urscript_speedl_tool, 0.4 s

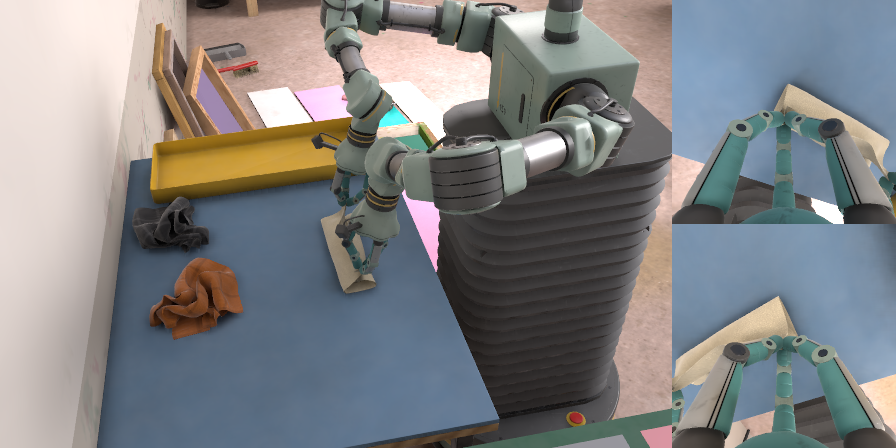R -25 894 1213, -24 97 -4, 72 20 66, 0, tips 0 -9 147, 5 3 147, -6 3 147. L 6 898 999, -24 97 -4, -92 -22 32, 2, tips 0 9 146, 7 -4 147, -7 -5 147. Base. Camera 961, -3 62 78, 100 5 0

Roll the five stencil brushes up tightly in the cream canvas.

speedl(in_tool([-0.017, 0.024, 0.036, 0.08, 0.05, 0.00]), a=5) # right
rq_move(235) # right
set_thumb([0.000, 0.000, 0.000]) # right
set_index([0.000, 0.000, 0.000]) # right
set_middle([0.000, 0.000, 0.000]) # right
speedl(in_tool([-0.013, -0.022, 0.030, -0.09, 0.05, 0.00]), a=5) # left
rq_move(243) # left
set_thumb([0.000, 0.000, 0.000]) # left
set_index([0.000, 0.000, 0.000]) # left
set_middle([0.000, 0.000, 0.000]) # left
set_base([0.000, 0.000, 0.000])
